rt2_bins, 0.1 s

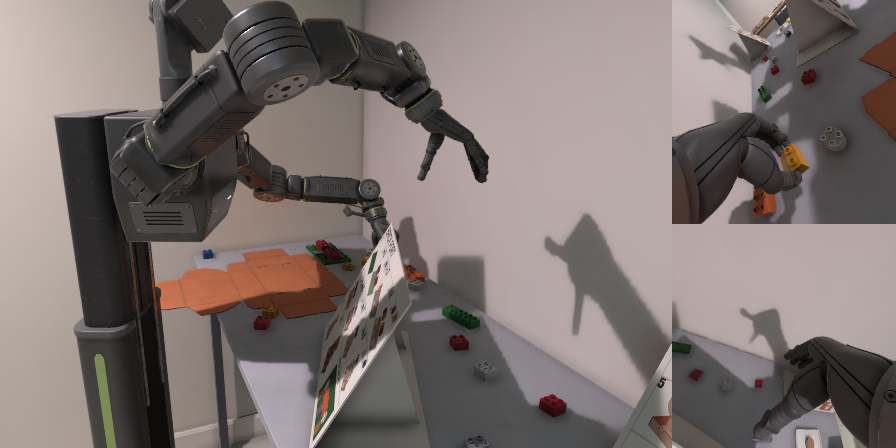R 558 -110 408, 0 0 -100, 100 0 0, 81, tips 13 -10 103, 18 89 104, 3 90 105, -11 90 102, -24 88 86. L 476 419 66, 0 0 -100, -52 85 0, 27, tips 13 -18 104, 20 -58 105, 5 -57 105, -8 -35 48, -18 -34 43. Base. Camera 386 -999 570, -3 96 -27, 100 3 0

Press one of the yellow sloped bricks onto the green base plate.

0 128 127 128 128 128 128 0 128 128 128 128 128 128 128 128 128 128 128 128 128 128 128 128 128 128 128 128 128 217 128 128 128 128 128 128 128 128 128 128 128 128 128 128 128 122 130 134
